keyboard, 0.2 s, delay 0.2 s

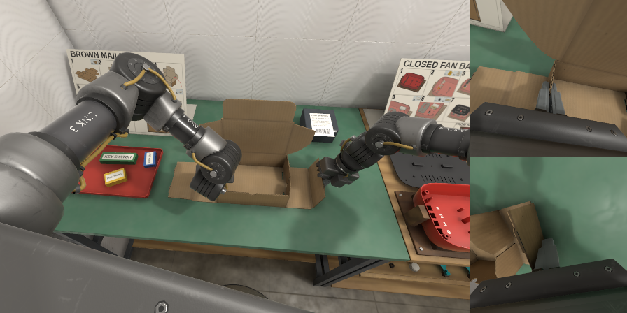R 271 666 367, -32 95 2, 95 32 -7, 0. L -51 642 427, 7 71 70, 100 0 -10, 3. Base. Head 14 54. Camera 693, 0 81 59, 100 0 0

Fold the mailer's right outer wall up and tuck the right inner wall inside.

R> a3 r10 i1 l3 L> z2
